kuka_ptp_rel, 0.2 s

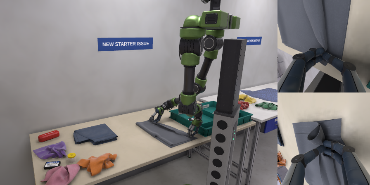R joints 12 9 50 82 -69 57, 528 -136 28, 30 47 -83, -30 -78 -55, 0, tips 0 -5 140, 12 7 144, -12 7 144. L joints -83 -4 80 7 -66 146, 139 -77 25, 19 41 -89, -37 -81 -46, 0, tips 0 5 141, 12 -8 145, -12 -8 144. Torso joints 827. Base. Camera -348 1379 815, 55 -79 -28, -82 -57 0

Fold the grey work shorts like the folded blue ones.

R: PTP_REL {A1 0.04, A2 -0.23, A3 0.54, A4 -0.14, A5 -0.07, A6 0.33}
R: GRIP(15.7)
R: SET_thumb({thumb_x 0.0, thumb_y -24.8, thumb_z 9.2})
R: SET_index({index_x 0.0, index_y 21.6, index_z 6.7})
R: SET_middle({middle_x 0.0, middle_y 21.8, middle_z 6.8})
L: PTP_REL {A1 -0.06, A2 0.04, A3 0.16, A4 -0.02, A5 -0.19, A6 0.09}
L: GRIP(14.9)
L: SET_thumb({thumb_x 0.0, thumb_y 25.3, thumb_z 9.7})
L: SET_index({index_x 0.0, index_y -21.9, index_z 6.2})
L: SET_middle({middle_x 0.0, middle_y -22.0, middle_z 6.6})
